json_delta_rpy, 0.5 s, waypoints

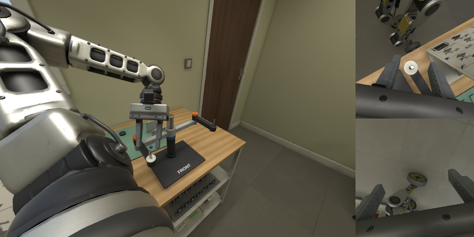R 100 -499 792, 0 0 -100, -87 -50 0, 110. L 177 354 1051, -35 -41 -84, -76 65 0, 48. Base. Head 55 30. Camera 92 74 1300, 50 71 -50, 82 -57 0

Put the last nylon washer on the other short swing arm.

{"right": {"position": {"x": 0.1, "y": 0.1, "z": 0.1}}, "left": {"position": {"x": 0.1, "y": 0.3, "z": 7.0}, "rotation": {"roll": -0.3, "pitch": 0.2, "yaw": 0.0}}, "base": {"forward": 0.6, "left": 0.0, "turn_left": 0.0}}
